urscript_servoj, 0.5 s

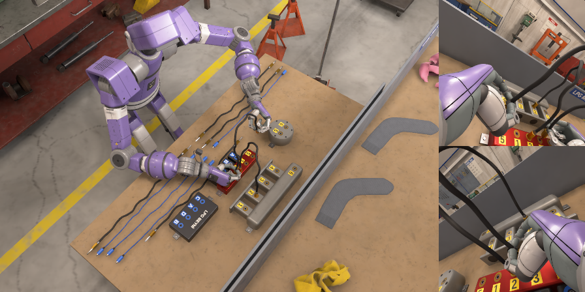R joints 46 28 -25 97 51 -34 60, 598 -66 89, 24 89 -39, 96 -26 -2, 0, tips 18 38 105, 19 56 107, 6 44 63, -10 43 56. L joints 66 56 -55 111 34 -23 107, 569 94 155, 25 -89 -39, -96 -27 0, 0, tips 18 -37 105, 19 -55 107, 7 -44 63, -10 -42 56. Torso joints 445. Base. Camera 1137 -776 1639, -36 41 -84, 77 64 -3
servoj([0.7958, 0.4909, -0.4372, 1.6941, 0.8858, -0.5955, 1.0500]) # right
rq_move(255) # right
set_thumb([0.018, 0.038, 0.105]) # right
set_index([0.019, 0.056, 0.107]) # right
set_middle([0.006, 0.044, 0.063]) # right
set_ring([-0.010, 0.043, 0.056]) # right
servoj([1.1447, 0.9699, -0.9634, 1.9375, 0.5919, -0.3996, 1.8673]) # left
rq_move(255) # left
set_thumb([0.018, -0.037, 0.105]) # left
set_index([0.019, -0.055, 0.107]) # left
set_middle([0.007, -0.044, 0.063]) # left
set_ring([-0.010, -0.042, 0.056]) # left
set_torso([0.445])
set_base([0.000, 0.000, 0.0000])

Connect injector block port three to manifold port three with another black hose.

servoj([0.7794, 0.5249, -0.4383, 1.6831, 0.9441, -0.5645, 1.0084]) # right
set_thumb([0.022, 0.064, 0.086]) # right
set_index([0.025, 0.030, 0.086]) # right
set_ring([-0.010, 0.042, 0.056]) # right
servoj([1.1561, 0.9682, -0.9733, 1.9354, 0.6022, -0.4031, 1.8600]) # left
set_thumb([0.022, -0.063, 0.087]) # left
set_index([0.025, -0.030, 0.087]) # left
set_middle([0.007, -0.044, 0.064]) # left
set_ring([-0.010, -0.042, 0.057]) # left
